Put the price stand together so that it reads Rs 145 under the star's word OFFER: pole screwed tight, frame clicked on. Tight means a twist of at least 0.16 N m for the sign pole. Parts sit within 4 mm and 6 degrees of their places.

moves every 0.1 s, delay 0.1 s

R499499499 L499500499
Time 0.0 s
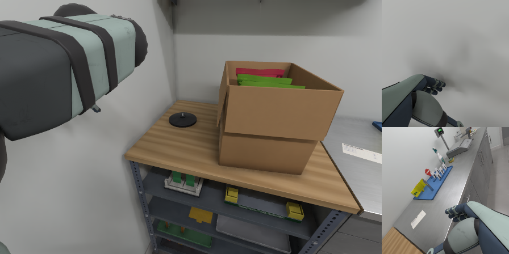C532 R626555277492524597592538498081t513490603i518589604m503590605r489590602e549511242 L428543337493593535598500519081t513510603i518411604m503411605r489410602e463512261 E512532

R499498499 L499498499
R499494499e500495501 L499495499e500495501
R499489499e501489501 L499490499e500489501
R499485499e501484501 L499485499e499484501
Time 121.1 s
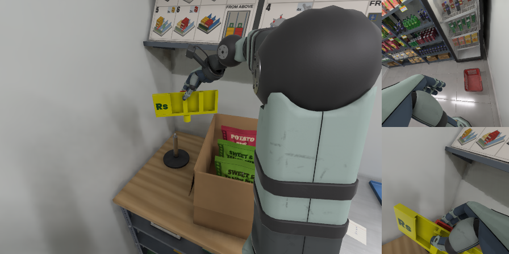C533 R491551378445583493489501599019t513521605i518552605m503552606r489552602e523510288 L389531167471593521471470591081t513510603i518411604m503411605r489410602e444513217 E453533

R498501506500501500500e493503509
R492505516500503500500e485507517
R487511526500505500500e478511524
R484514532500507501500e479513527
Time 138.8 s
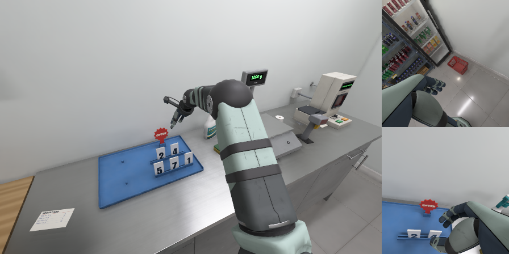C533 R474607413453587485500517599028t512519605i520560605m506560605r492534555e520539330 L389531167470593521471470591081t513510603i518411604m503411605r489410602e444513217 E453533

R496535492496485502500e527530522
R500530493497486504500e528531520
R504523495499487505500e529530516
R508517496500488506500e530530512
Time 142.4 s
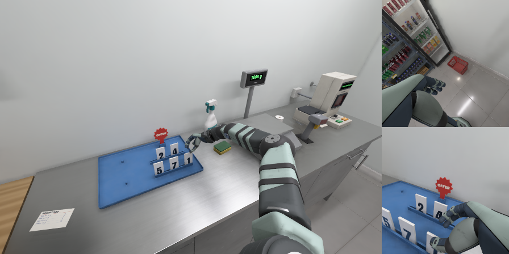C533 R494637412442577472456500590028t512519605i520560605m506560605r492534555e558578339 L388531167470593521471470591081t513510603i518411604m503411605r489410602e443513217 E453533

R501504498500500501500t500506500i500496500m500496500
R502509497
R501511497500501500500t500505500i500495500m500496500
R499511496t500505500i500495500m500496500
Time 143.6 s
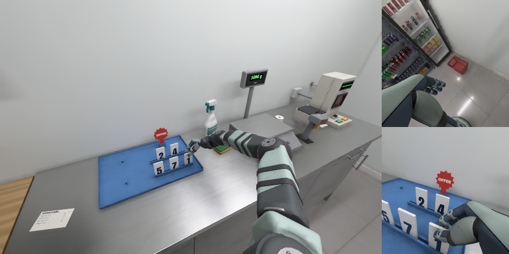C533 R494645411441576472457500590003t512531605i520546606m506546606r492534555e557582339 L388531167470593521471470591081t513510603i518411604m503411605r489410602e443513217 E453533

Rt501511496i499496498m499498498r500500498
R500499498t501515495i499494498m499497497
Ri498493498m499495498r500500497
Rm500495498
R500497498r500500498
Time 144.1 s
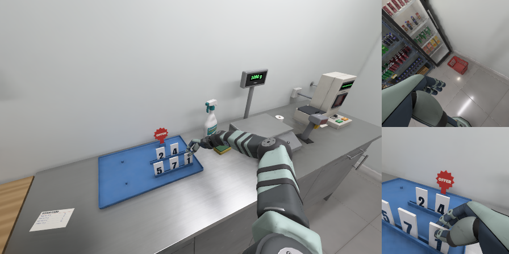C533 R494645411441576472457500590001t512533605i520546606m505547605r492534553e557582339 L388531167470593521471470591081t513510603i518411604m503411605r489410602e443513217 E453533

R500492498r500500498
R500484499
R500474498i499493497r500500498
R500468497
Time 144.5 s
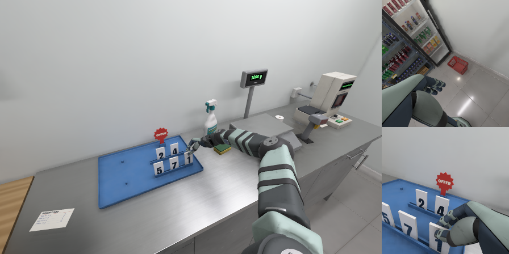C533 R494640411441576472458500591000t512533605i520546606m505547605r492534551e559579338 L388531167470593521471470591081t513510603i518411604m503411605r489410602e443513216 E453533

R500469495501501500500r500500498
R500471492501503500500
R500469484500506500500
R499464478500509500500r499501499
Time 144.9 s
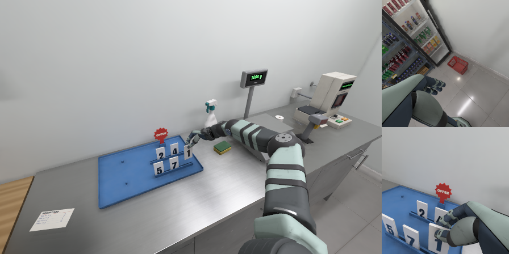C533 R494629409440576475460499591000t512533605i520546605m506547605r492534549e563576336 L388531167470593521471470591081t513510603i518411604m503411605r489410602e443513217 E453533

R497456478501513499500
R494451482501516499500
R491450490501517500500t502512496r500501499
R489452498501517500500
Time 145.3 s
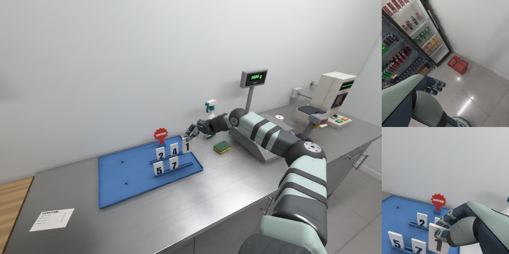C533 R492609402436576489481498598000t512533605i520546605m506547605r491535548e573577330 L388531167470593521471470591081t513510603i518411604m503411605r489410602e443513217 E453533

R489453504500517499500e485476507
R490453507500518499500e479470508
R491454508501518500500
R492450508502518500500
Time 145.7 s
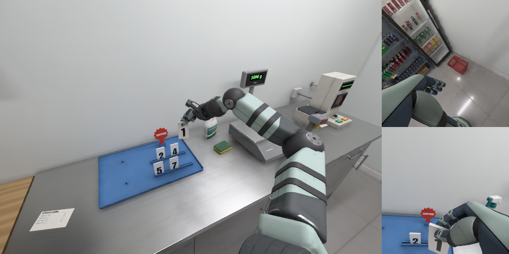C533 R488588404436576507507498600000t512533605i520546605m506547605r491536547e566565333 L388531167470593521471470591081t513510603i518411604m503411605r489410602e443513217 E453533

R492449508501517500500
R490450508501516499500
R489454508501514499500
R490461508501512500500
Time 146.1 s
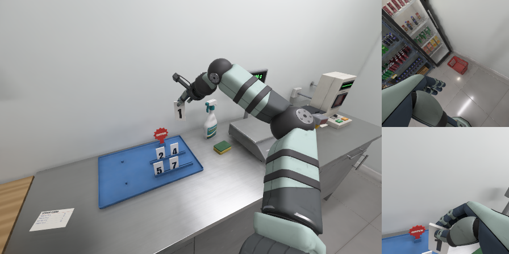C533 R484567409439576523531496595000t512533605i520546605m506547605r491536547e551548333 L388531167470593521471470591081t513510603i518411604m503411605r489410602e443513217 E453533

R493471506501508500500
R495480504500504500500
R499490501500502500500
hold
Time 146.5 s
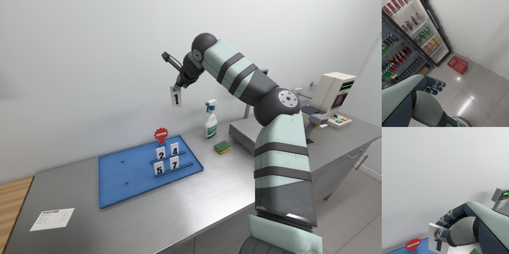C533 R481556412442576529541496591000t512533605i520546605m506547605r491536547e542541331 L389531167470593521471470591081t513510603i518411604m503411605r489410602e444513217 E453533

Rt503513496i499494498m499494497
hold
hold
hold
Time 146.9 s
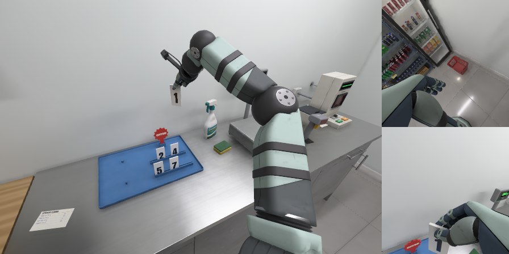C533 R481556412442576530541496591000t513533605i521546606m505547605r491536547e542541331 L389531167470593521471470591081t513510603i518411604m503411605r489410602e443513217 E453533

B501502502
R500499498 B504509507
B508519514
B512529521
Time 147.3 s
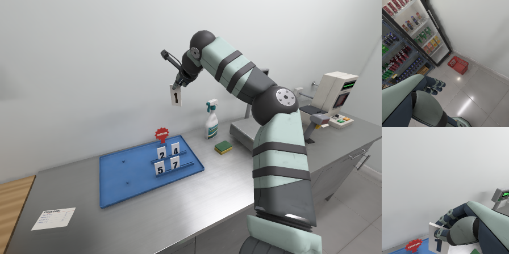C533 R481556412442576530541496591000t513534605i521546606m505547605r491536547e538541330 L388530167470593521471470591081t513510603i518411604m503411605r489410602e440513215 E453533

B516538528
B519545534
B522552538
B523557542
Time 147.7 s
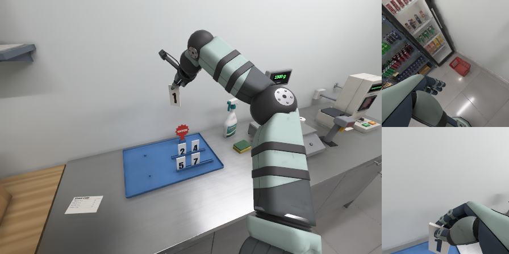C533 R480556412442576530541496591000t513534605i521546606m505547605r491536547e537541330 L388531166471593521471470591081t513510603i518411604m503411605r489410602e439513214 E453533

B524560545
B525561546
B525562546
B525562546
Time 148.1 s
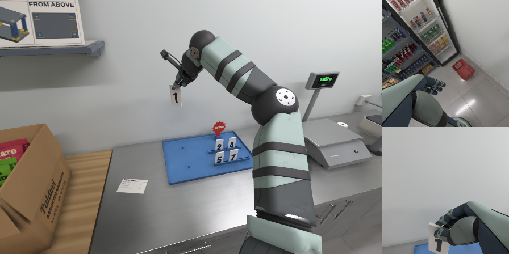C533 R481556412442576530541496591000t513534605i521546606m505547605r491536547e542541330 L389531167470593521471470591081t513510603i518411604m503411605r489410602e443513216 E453533

B523558543
B521553540
B519546535
B517539529
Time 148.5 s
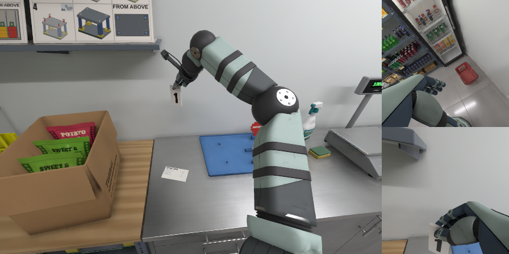C533 R482556412442576530541496591000t513534605i521546606m505547605r491536547e541541330 L389531167471593521471470591081t513510603i518411604m503411605r489410602e443513215 E453533

B513530523
B509521516
B505511509
Rt501512495i498493497 B503504504
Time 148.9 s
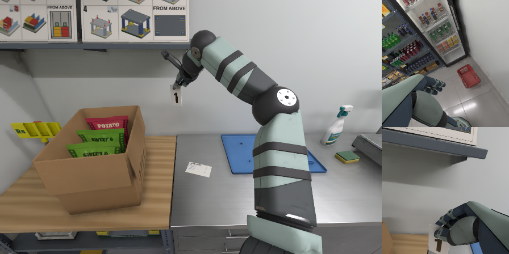C533 R482556412442576530541496591000t513534605i521546606m505547605r491536547e544541331 L389531167471593521471470591081t513510603i518411604m503411605r489410602e445513217 E453533

B507502505
B514505510
B522509516
B530513521
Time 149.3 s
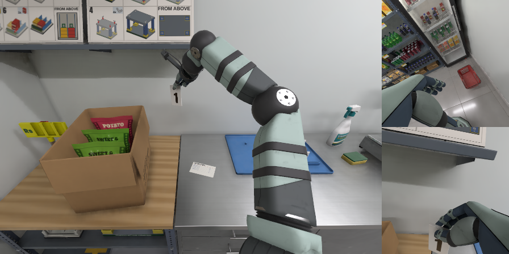C533 R480556413441575530541496591000t512533605i520545605m505547605r491536547e536541332 L388530167470593521471470591081t513510603i518411604m503411605r489410602e439513217 E453533

B537516526
B542519530
B546520534
B549522537
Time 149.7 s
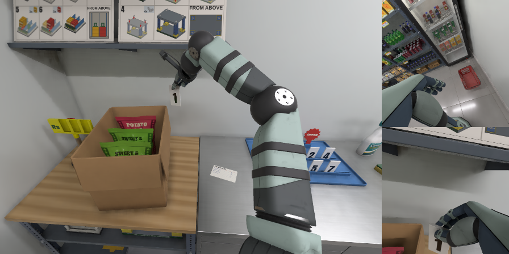C533 R481556412442576530541496591000t512533605i520545605m505547605r491536547e537541332 L388531167471593521471470591081t513510603i518411604m503411605r489410602e440513217 E453533

B551523539
B554524540
B555524540
B554524540
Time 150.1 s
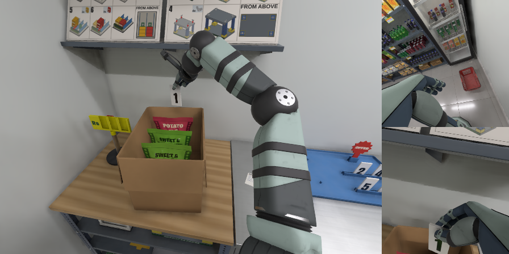C533 R481556412442576530541496591000t512533605i520545605m505547605r491536547e541541331 L388531167470593521471470591081t513510603i518411604m503411605r489410602e442513217 E453533

B552524539
B549522536
B546520534
B540517530
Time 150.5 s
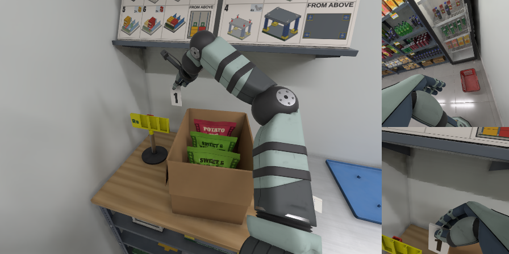C533 R482556412442576530541496591000t512533605i520545605m505547605r491536547e540541332 L389531167471593521471470591081t513510603i518411604m503411605r489410602e442513216 E453533

B535515526
B528512521
B522509516
B514506510
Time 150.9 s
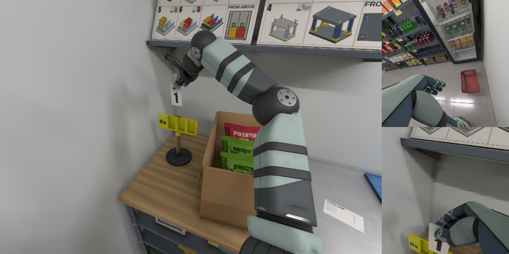C533 R482556412442576530541496591000t512533605i520545605m505547605r491536547e542541331 L389531167471593521471470591081t513510603i518411604m503411605r489410602e444513216 E453533

B507503505
hold
hold
hold
